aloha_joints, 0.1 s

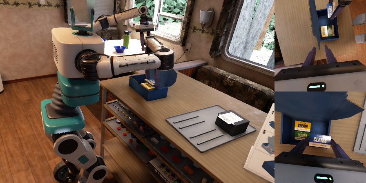R joints 101 22 -92 97 88 -87 72, 493 -52 121, 22 1 -98, 6 -100 1, 94. L joints 105 33 -78 66 103 -101 -48, 568 194 255, 7 -25 -97, -99 -10 -5, 40. Torso joints 330. Base. Camera -179 -1020 628, 45 77 -45, 88 -46 11
[1.826, 0.584, -1.363, 1.146, 1.797, -1.767, -0.832, 0.31, 1.758, 0.384, -1.613, 1.698, 1.533, -1.515, 1.257, 0.73, 0.330, 0.000, 0.000, 0.000]

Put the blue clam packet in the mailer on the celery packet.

[1.825, 0.585, -1.363, 1.148, 1.797, -1.766, -0.831, 0.31, 1.741, 0.241, -1.602, 1.616, 1.518, -1.514, 1.312, 0.71, 0.330, 0.000, 0.000, 0.000]
